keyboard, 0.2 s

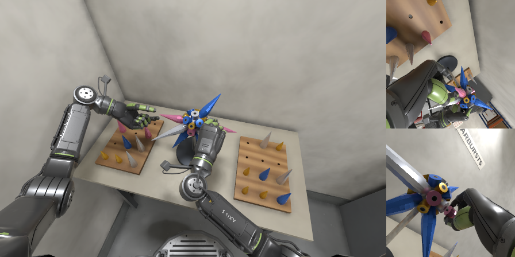R 74 470 367, 41 51 76, 8 -84 53, 10, tips 15 32 124, 15 68 125, 7 45 63, -10 43 56, -22 42 51. L -141 470 432, 100 -4 -8, -6 -99 -15, 21, tips 15 -22 124, 15 -72 125, 6 -44 74, -10 -40 66, -21 -39 60. Base. Head 0 52. Camera 1417, 0 79 61, 100 0 0

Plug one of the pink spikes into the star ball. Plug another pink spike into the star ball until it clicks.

R> a3 w1 x10 L> x1
